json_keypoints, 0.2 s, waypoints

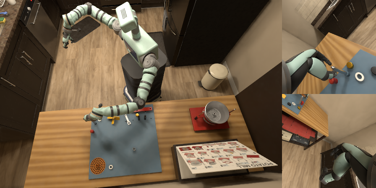R 508 -294 286, 3 -14 -99, 91 42 -3, 28, tips 13 12 90, 13 67 92, 5 36 62. L 658 293 125, 0 1 -100, -85 53 0, 12, tips 13 -22 104, 13 -57 105, 5 -36 62. Base. Camera 510 756 1207, -23 -36 -90, -83 56 -1
{"right": {"points": [504.7, -277.2, 405.1, 486.5, -304.0, 287.2, 529.7, -284.0, 285.6], "thumb": [12.8, 11.6, 90.3], "index": [13.0, 67.1, 91.6], "middle": [5.4, 36.4, 62.1]}, "left": {"points": [658.6, 292.6, 245.1, 645.0, 301.7, 125.2, 671.9, 284.8, 125.0], "thumb": [12.8, -22.1, 104.2], "index": [12.9, -56.8, 105.0], "middle": [5.3, -36.3, 62.2]}, "base": [0.0, 0.0, 0.000]}

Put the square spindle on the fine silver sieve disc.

{"right": {"points": [504.7, -277.1, 405.2, 486.4, -303.9, 287.2, 529.8, -283.8, 285.6], "thumb": [12.4, 11.1, 90.5], "index": [12.7, 67.1, 91.6], "middle": [5.5, 36.6, 61.8]}, "left": {"points": [658.7, 292.0, 230.3, 644.5, 301.5, 110.3, 672.7, 283.8, 110.2], "thumb": [12.5, -21.1, 104.4], "index": [12.5, -57.6, 105.1], "middle": [5.3, -36.4, 62.5]}, "base": [-0.1, 0.2, -0.001]}
